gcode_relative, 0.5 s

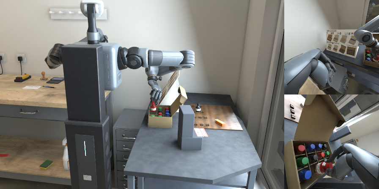R 240 -317 128, -26 22 -94, -78 -62 7, 8, tips 16 28 123, 25 60 125, 6 45 63, -14 43 57. L 420 -18 342, -26 -19 -95, -78 62 9, 0, tips 24 -44 80, 23 -47 124, 6 -44 75, -13 -40 67. Base. Camera -1327 -502 723, 93 16 -33, 17 -99 0

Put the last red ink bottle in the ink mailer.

T1 G91 G1 X0.1 Y-1.9 Z-51.4 A0.0 B0.0 C0.0 S0.0
T1 M100 (thumb) 0.1 -1.2 0.6
T1 M100 (index) 0.0 1.1 0.4
